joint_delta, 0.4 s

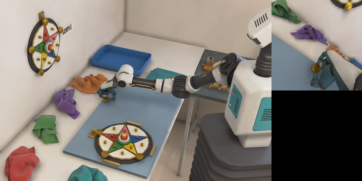R joints 28 36 59 24 -55 12, 530 -584 842, 0 0 -100, 88 -47 0, 18, tips 17 23 107, 18 68 108, 7 43 67, -10 40 59, -21 40 54. Torso joints 381. Base. Camera 621 958 1938, -14 -82 -55, -99 13 5

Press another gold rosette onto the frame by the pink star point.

R346491799411356710485t501508497i501491497m500500497r500500499l500501498 B500500500
